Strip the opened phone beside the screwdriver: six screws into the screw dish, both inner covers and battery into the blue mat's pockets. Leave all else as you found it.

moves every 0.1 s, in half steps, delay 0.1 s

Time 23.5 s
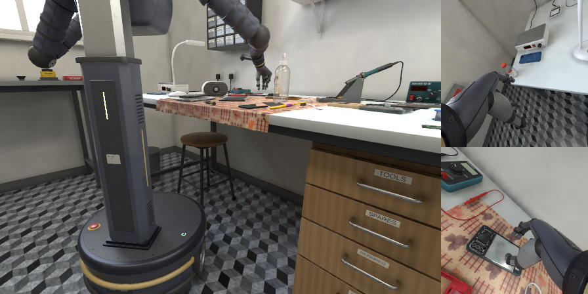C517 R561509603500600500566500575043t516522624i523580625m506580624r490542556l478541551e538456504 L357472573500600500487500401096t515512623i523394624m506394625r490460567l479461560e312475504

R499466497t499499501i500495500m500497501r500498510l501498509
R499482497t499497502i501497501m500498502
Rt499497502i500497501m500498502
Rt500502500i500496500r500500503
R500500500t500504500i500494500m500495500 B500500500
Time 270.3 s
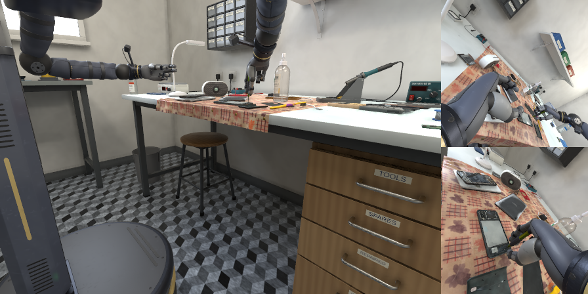C517 R527508470492599514498486599018t515530625i524564626m506563626r490540566l479539559e518442366 L441486519585500447447500415035t515478624i524428625m506428625r490460566l478461559e330483471

R493526496499540502500e492520483
R491524496500546500500e483536482
R492524497500548500500
R493524500499558502500
R496524500496572502500
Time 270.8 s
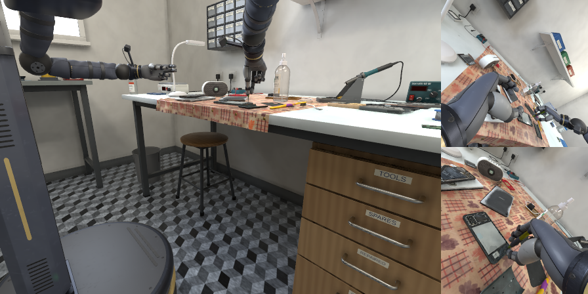C517 R525508471497598518533484593017t515530625i524563625m506563626r490540566l479539559e516447362 L441486519585500447447500415035t515478624i524428625m506428625r490460566l478461559e330483471

R496524500497584501500
R496524500497596501500e452572557
R494522501497606501500e448566588
R495522504497610501500e440558611
R494522506497604501500e438540615
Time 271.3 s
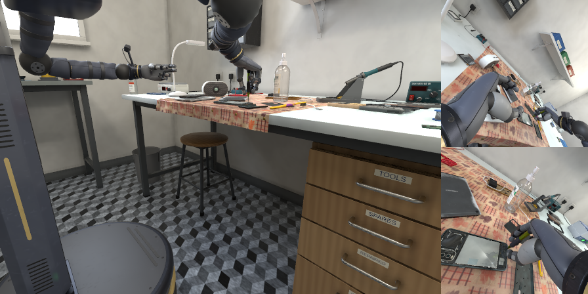C517 R525508471511598515591484539017t515530625i524563625m506563626r490540566l479539559e505465373 L441486519585500447447500415035t515478624i524428625m506428625r490460566l478461559e330483471

R493522503497564501500
R496522500497522501500
hold
R502522497498502503500
hold
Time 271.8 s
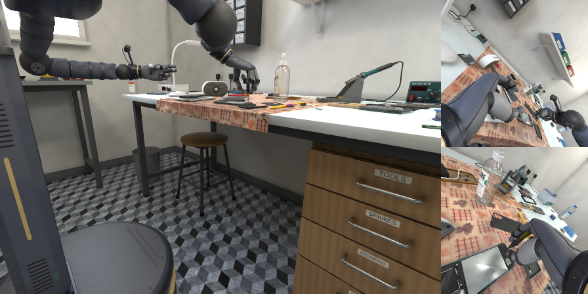C517 R524508472517598509598484492017t515530625i524563625m506563626r490540566l479539559e497470389 L441486519585500447447500415035t515478624i524428625m506428625r490460566l478461559e330483471

hold
hold
R500522496
hold
hold
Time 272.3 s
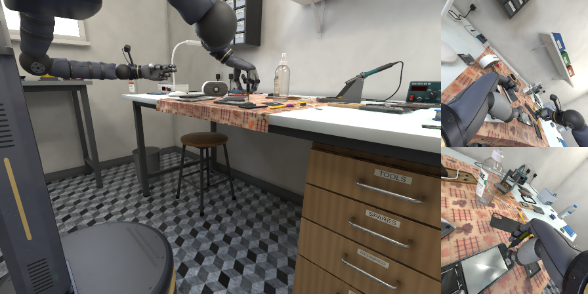C517 R524508472517598508598484491017t515530625i524563625m506563626r490540566l479539559e496470390 L441486519585500447447500415035t515478624i524428625m506428625r490460566l478461559e330483471

hold
R502522497496494502500
R502522497496488502500
R502522497499482502500
R500522496499474502500
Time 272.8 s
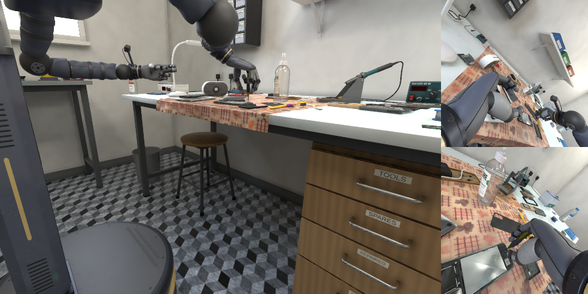C517 R524508472517598509599484497017t515530625i524563625m506563626r490540566l479539559e497469388 L441486519585500447447500415035t515478624i524428625m506428625r490460566l478461559e330483471

R500522496498468503500
R500522496498464503500
R502522494498466503500
R500522496498470503500
R501522498498478503500
